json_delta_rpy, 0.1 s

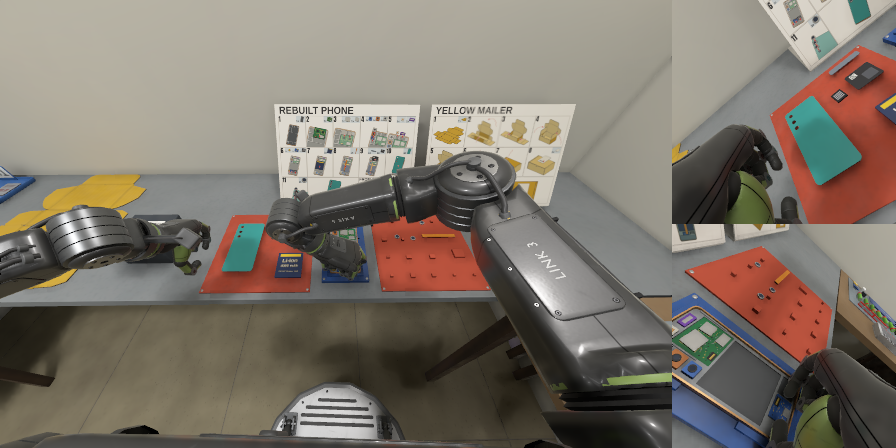R 405 -6 8, 0 -2 -100, 7 -100 2, 15, tips 17 25 106, 18 66 108, 6 44 71, -10 40 64, -21 40 58. L 383 309 77, 0 0 -100, -100 -4 0, 18, tips 17 -24 107, 17 -70 107, 7 -43 74, -10 -41 66, -21 -39 60. Base. Camera 102 5 492, 69 2 -73, 3 -100 0

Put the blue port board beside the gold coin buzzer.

{"right": {"grip": 0.17, "thumb": {"thumb_x": 0.0, "thumb_y": 0.9, "thumb_z": 0.0}, "index": {"index_x": -1.0, "index_y": 1.1, "index_z": 0.0}, "little": {"little_x": -0.4, "little_y": 0.0, "little_z": 1.0}}}
